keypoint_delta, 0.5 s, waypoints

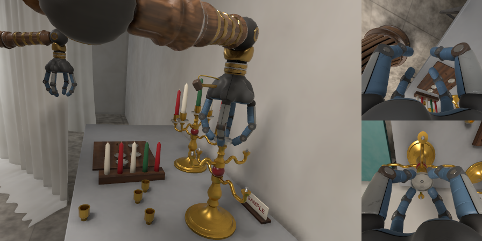R 145 185 611, -1 100 1, 36 -1 93, 48, tips 0 -32 179, 33 0 179, 0 36 179, -35 0 178. L -630 209 1193, 0 100 0, -5 0 100, 59, tips 0 40 179, 39 0 179, 0 -39 179, -39 0 179. Camera 468, 3 24 97, 99 -11 0

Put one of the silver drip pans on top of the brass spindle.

R500508500502501504499501496t500499500i501500500m500501500r499500500 L500500500500500496499500505t500501500i500500500m500500500r500500500
